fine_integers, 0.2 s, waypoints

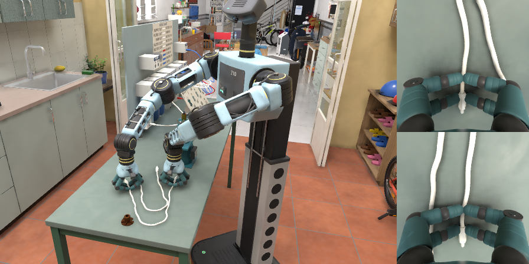R 537 -52 -10, 0 1 -100, 100 8 0, 0, tips 19 -6 107, 19 8 107, -19 10 106, -19 -11 106. L 352 -10 -11, 1 0 -100, 85 -53 1, 0, tips 19 7 106, 19 -7 106, -19 -12 106, -19 10 106. Base. Camera 718 1022 722, -38 -83 -40, -91 41 3
53712,-5200,-1031,-21283,-23008,-124,0,1856,-638,10680,1857,797,10670,-1857,1017,10621,-1857,-1137,10616,35234,-1024,-1081,27456,15262,160,0,1852,709,10629,1857,-703,10623,-1857,-1152,10572,-1857,1006,10583,0,0,0

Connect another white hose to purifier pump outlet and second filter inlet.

53763,-5332,295,-21281,-22967,-90,0,1857,509,9674,1857,-994,9071,-1857,-765,9099,-1857,678,9091,35252,-897,251,27477,15353,101,88,1852,-391,9732,1857,974,9128,-1857,643,9172,-1857,-686,9183,31,33,6
